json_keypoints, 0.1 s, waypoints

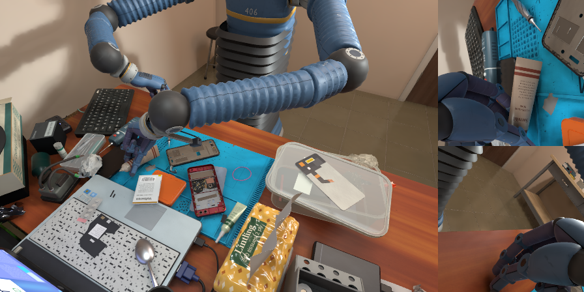R 684 -90 21, -8 12 -99, -59 80 14, 1, tips 15 34 144, 24 50 142, 6 51 142, -9 33 63. L 953 28 36, 51 -25 -83, 57 81 10, 21, tips 15 -20 145, 24 -60 141, 6 -52 143, -9 -35 60. Camera 1224 434 521, -64 -34 -69, -48 88 1
{"right": {"points": [693.5, -104.2, 139.5, 690.0, -98.3, 19.2, 677.5, -81.3, 22.3], "thumb": [15.0, 34.0, 144.0], "index": [24.1, 50.3, 142.0], "middle": [5.8, 50.5, 142.3], "ring": [-8.9, 33.5, 63.4]}, "left": {"points": [892.4, 58.0, 135.2, 964.8, 44.6, 38.3, 941.4, 11.4, 34.0], "thumb": [15.2, -19.8, 144.7], "index": [23.6, -59.6, 141.3], "middle": [6.0, -51.7, 143.3], "ring": [-8.8, -34.8, 60.0]}}

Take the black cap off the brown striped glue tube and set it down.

{"right": {"points": [693.5, -104.4, 135.7, 689.6, -98.0, 15.5, 677.9, -82.1, 18.4], "thumb": [15.5, 36.9, 143.7], "index": [22.6, 47.9, 140.9], "middle": [5.8, 48.9, 141.5], "ring": [-8.9, 33.4, 63.5]}, "left": {"points": [894.5, 58.0, 126.1, 962.5, 38.2, 28.5, 948.4, 18.2, 25.8], "thumb": [14.3, -24.1, 144.9], "index": [23.6, -59.0, 141.1], "middle": [5.6, -46.3, 140.7], "ring": [-8.9, -34.8, 60.1]}}
